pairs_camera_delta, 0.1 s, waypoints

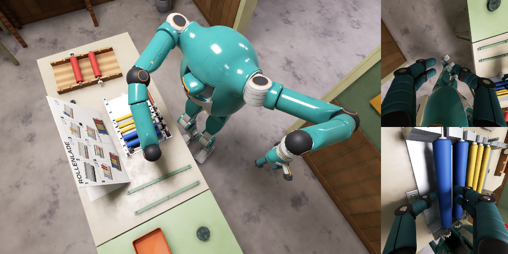R -227 59 1165, -32 -18 93, -32 -90 -29, 30, tips 0 -23 146, 12 23 146, -12 24 147. L 284 139 877, -7 41 91, -99 7 -11, 32, tips 0 25 145, 12 -24 147, -12 -24 147. Base. Camera 1147, 7 -41 -91

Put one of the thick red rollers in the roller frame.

R: position x=+2 y=+1 z=-6 grip=+3 thumb thumb_x=+0 thumb_y=-4 thumb_z=+0 index index_x=+0 index_y=+2 index_z=+1 middle middle_x=+0 middle_y=+3 middle_z=+0 | L: position x=+0 y=+0 z=+0 grip=-1 thumb thumb_x=+0 thumb_y=+0 thumb_z=+0 index index_x=+0 index_y=+0 index_z=+0 middle middle_x=+0 middle_y=+0 middle_z=+0 | base forward=+0 left=+0 turn_left=+0.0
